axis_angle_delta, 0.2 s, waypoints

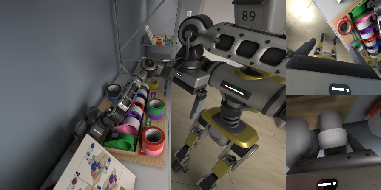R 705 -290 90, 68 -42 -60, 53 85 0, 85. L 403 -22 343, 0 0 -100, 0 -100 0, 110. Base. Camera 662 192 605, -41 -70 -59, -87 50 1

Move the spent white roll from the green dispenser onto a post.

right position: 0.0 0.0 -3.5; rotation: -0.36 -0.78 0.51 0.1; gripper: 7.0
left position: 0.0 0.0 0.0
base: 0.0 0.0 0.0
